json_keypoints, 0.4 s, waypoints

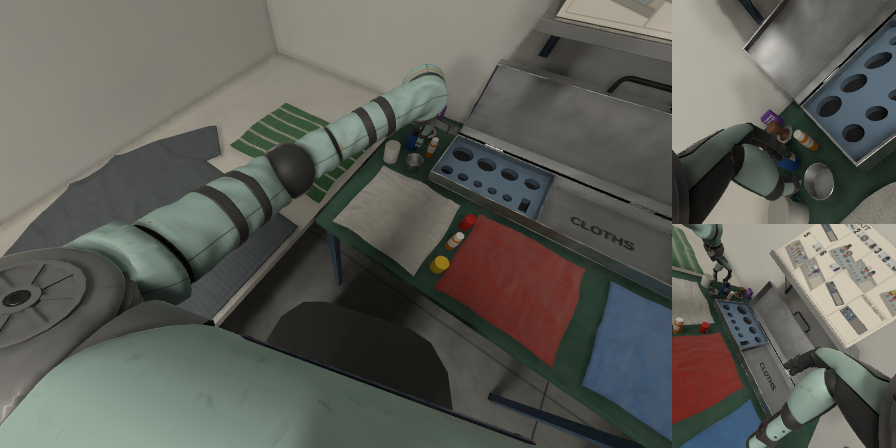R 298 -459 323, 0 0 -100, 100 0 0, 81, tips 13 -10 103, 18 89 104, 3 90 105. L 654 -44 107, 0 0 -100, -97 26 0, 29, tips 13 -25 104, 17 -62 106, 4 -70 105. Base. Head 17 54. Camera 129 19 542, 44 17 -88, 29 -96 -4
{"right": {"points": [297.9, -459.1, 443.3, 247.3, -458.9, 323.4, 347.9, -458.8, 323.1], "thumb": [12.6, -10.3, 103.3], "index": [17.8, 89.0, 104.3], "middle": [3.4, 89.6, 105.3]}, "left": {"points": [653.8, -43.9, 226.9, 630.4, -37.5, 106.9, 677.3, -50.1, 106.9], "thumb": [13.4, -25.2, 103.9], "index": [16.9, -62.4, 105.6], "middle": [3.7, -70.5, 105.2]}, "base": [0.0, 0.0, 0.000], "head": [0.298, 0.950]}

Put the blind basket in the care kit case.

{"right": {"points": [297.8, -459.1, 443.3, 247.3, -458.9, 323.3, 347.9, -458.8, 323.2]}, "left": {"points": [653.8, -44.0, 226.9, 612.2, -32.7, 106.9, 695.4, -54.9, 106.9], "thumb": [12.7, 0.9, 104.9], "index": [17.6, -79.3, 105.7], "middle": [3.7, -79.3, 105.2]}, "head": [0.297, 0.950]}
